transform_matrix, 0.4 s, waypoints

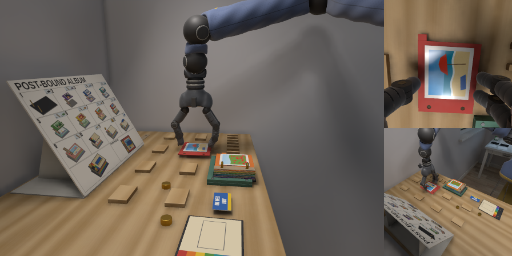R 751 -407 43, -1 0 -100, -94 -35 1, 84, tips 0 -54 177, 15 53 178, -15 52 178. Base. Camera 347 365 295, 46 -85 -23, -88 -48 -1
matrix: 0.347 -0.938 -0.006 0.751 -0.938 -0.347 -0.004 -0.407 0.001 0.007 -1.000 0.043; gripper: 0.084; thumb: 0.000 -0.054 0.177; index: 0.015 0.053 0.178; middle: -0.015 0.052 0.178
base: 0.000 0.000 0.000

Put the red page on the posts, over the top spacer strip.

matrix: 0.347 -0.938 -0.005 0.751 -0.938 -0.347 -0.004 -0.407 0.002 0.006 -1.000 0.029
